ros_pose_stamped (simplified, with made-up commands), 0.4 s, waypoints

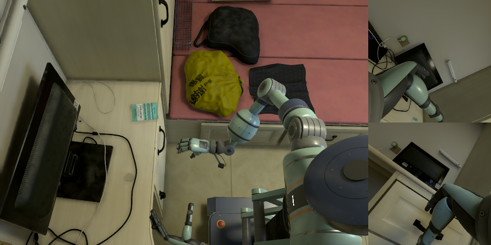R 484 -325 697, 77 -2 -64, 64 -4 77, 70, tips 17 -29 115, 21 56 126, 4 56 125, -13 56 122. L 492 39 1136, 21 -96 17, -98 -20 5, 96, tips 15 12 123, 21 -106 124, 4 -106 125, -13 -107 122. Camera 443 273 2237, 2 -44 -90, -100 -3 0
right_pose: {position: {x: 0.4842, y: -0.3253, z: 0.6974}, orientation: {x: 0.654, y: 0.625, z: 0.299, w: 0.304}}
right_gripper: {position: 0.0701}
right_thumb: {thumb_x: 0.0169, thumb_y: -0.0293, thumb_z: 0.1151}
right_index: {index_x: 0.0214, index_y: 0.0557, index_z: 0.1257}
right_middle: {middle_x: 0.0042, middle_y: 0.0560, middle_z: 0.1254}
right_ring: {ring_x: -0.0130, ring_y: 0.0565, ring_z: 0.1216}
left_pose: {position: {x: 0.4921, y: 0.0394, z: 1.1357}, orientation: {x: 0.510, y: -0.391, z: 0.585, w: 0.495}}
left_gripper: {position: 0.0960}
left_thumb: {thumb_x: 0.0150, thumb_y: 0.0120, thumb_z: 0.1231}
left_index: {index_x: 0.0211, index_y: -0.1056, index_z: 0.1242}
left_middle: {middle_x: 0.0040, middle_y: -0.1062, middle_z: 0.1253}
left_ring: {ring_x: -0.0126, ring_y: -0.1069, ring_z: 0.1215}

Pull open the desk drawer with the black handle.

right_pose: {position: {x: 0.5339, y: -0.3826, z: 0.6577}, orientation: {x: 0.655, y: 0.624, z: 0.299, w: 0.303}}
right_gripper: {position: 0.0707}
right_thumb: {thumb_x: 0.0169, thumb_y: -0.0295, thumb_z: 0.1150}
right_index: {index_x: 0.0214, index_y: 0.0556, index_z: 0.1257}
right_middle: {middle_x: 0.0042, middle_y: 0.0558, middle_z: 0.1253}
right_ring: {ring_x: -0.0130, ring_y: 0.0563, ring_z: 0.1215}
left_pose: {position: {x: 0.4924, y: 0.0389, z: 1.1356}, orientation: {x: 0.510, y: -0.391, z: 0.585, w: 0.495}}
